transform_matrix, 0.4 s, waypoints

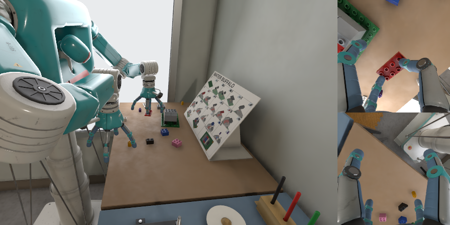R 272 -201 111, 0 1 -100, 0 100 1, 126, tips 0 -73 123, 72 0 123, 0 72 123, -72 0 123. L 377 152 77, 1 -1 -100, -10 -99 1, 42, tips 0 22 122, 66 0 122, 0 -34 126, -81 0 116. Base. Camera 410 -724 478, 7 90 -42, 100 -5 6
right matrix: -1.000 0.001 0.000 0.272 0.001 1.000 0.009 -0.201 0.000 0.009 -1.000 0.111; gripper: 0.126; thumb: 0.000 -0.073 0.123; index: 0.072 0.000 0.123; middle: 0.000 0.072 0.123; ring: -0.072 0.000 0.123
left matrix: 0.995 -0.100 0.008 0.377 -0.100 -0.995 -0.009 0.152 0.009 0.008 -1.000 0.077; gripper: 0.042; thumb: 0.000 0.022 0.122; index: 0.066 0.000 0.122; middle: 0.000 -0.034 0.126; ring: -0.081 0.000 0.116
base: 0.000 0.000 0.000

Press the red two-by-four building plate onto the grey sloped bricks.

right matrix: -1.000 0.001 0.000 0.273 0.001 1.000 0.009 -0.201 0.000 0.009 -1.000 0.111
left matrix: 0.995 -0.099 0.006 0.357 -0.099 -0.995 -0.010 0.125 0.007 0.009 -1.000 0.025; gripper: 0.028; thumb: 0.000 0.013 0.119; index: 0.067 0.000 0.122; middle: 0.000 -0.023 0.123
